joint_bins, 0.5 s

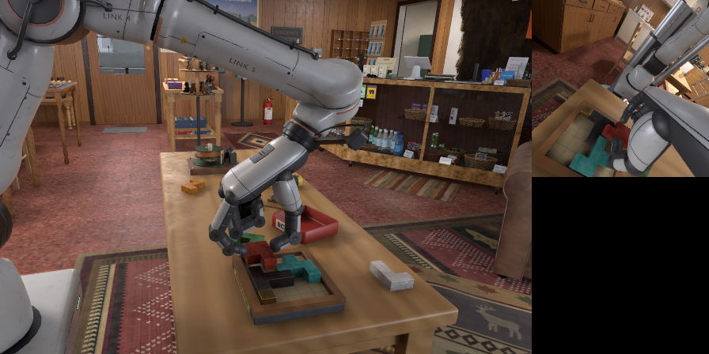R joints 6 22 89 -50 131 130, 486 -78 45, 4 -2 -100, -100 5 -4, 21, tips 24 37 155, 25 94 156, 9 64 89, -15 61 80, -31 59 73. Torso joints 329. Base. Camera 307 -614 361, 32 90 -31, 95 -32 3

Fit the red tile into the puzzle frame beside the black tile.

128 129 129 130 125 130 11 128 129 128 128 129 129 128 128 128 128 128 128 128 128 128 128 128 128 128
